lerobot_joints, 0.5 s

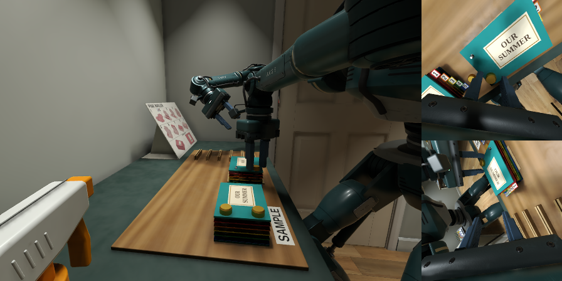R joints 90 63 -100 85 -41 98 -25, 382 -283 812, -51 59 -62, 47 -41 -78, 42. L joints 85 1 -98 92 84 -82 -159, 370 -84 716, 0 0 -100, -94 -33 0, 35. Torso joints 223. Base. Camera 578 390 887, -17 -96 -21, -98 17 0
{"right_j1.pos": 89.7, "right_j2.pos": 63.3, "right_j3.pos": -99.8, "right_j4.pos": 85.1, "right_j5.pos": -40.9, "right_j6.pos": 98.2, "right_j7.pos": -24.9, "right_grip.pos": 38, "left_j1.pos": 84.7, "left_j2.pos": 0.9, "left_j3.pos": -97.8, "left_j4.pos": 91.9, "left_j5.pos": 84.2, "left_j6.pos": -82.3, "left_j7.pos": -159.1, "left_grip.pos": 31, "t1.pos": 222.5, "forward.pos": 0.0, "left.pos": 0.0, "turn_left.pos": 0.0}

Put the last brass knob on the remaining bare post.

{"right_j1.pos": 89.7, "right_j2.pos": 63.3, "right_j3.pos": -99.8, "right_j4.pos": 85.1, "right_j5.pos": -40.9, "right_j6.pos": 98.2, "right_j7.pos": -24.9, "right_grip.pos": 38, "left_j1.pos": 86.5, "left_j2.pos": 1.2, "left_j3.pos": -95.7, "left_j4.pos": 92.7, "left_j5.pos": 86.1, "left_j6.pos": -84.4, "left_j7.pos": -159.0, "left_grip.pos": 31, "t1.pos": 222.5, "forward.pos": 0.0, "left.pos": 0.0, "turn_left.pos": 0.0}
